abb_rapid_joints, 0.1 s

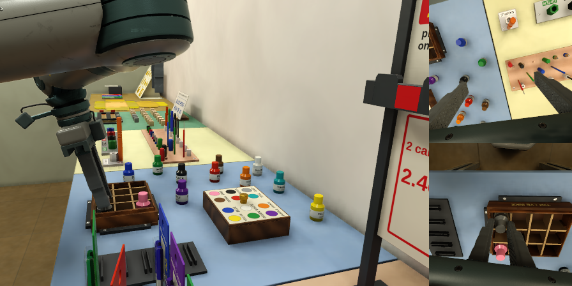R joints 103 15 -101 138 -100 84 -53, 413 -28 63, 26 -2 -97, 7 100 0, 25. L joints 115 55 -91 103 -72 105 -130, 554 346 259, 0 0 -100, 0 100 0, 128. Torso joints 614. Base. Camera 476 -702 353, 24 94 -25, 97 -24 3
T_ROB_R: MoveAbsJ [103.0,15.1,-101.5,137.8,-99.7,84.4,-53.0], vmax, fine, tool0;
T_ROB_R: g_MoveTo 25.2;
T_ROB_L: MoveAbsJ [114.8,54.9,-91.4,102.6,-71.7,105.0,-130.1], vmax, fine, tool0;
T_ROB_L: g_MoveTo 128.0;
Set_torso [614.1];
Set_base [0.0,0.0,0.0];

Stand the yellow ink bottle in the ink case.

T_ROB_R: MoveAbsJ [104.7,16.1,-99.9,136.9,-97.0,84.5,-55.3], vmax, fine, tool0;
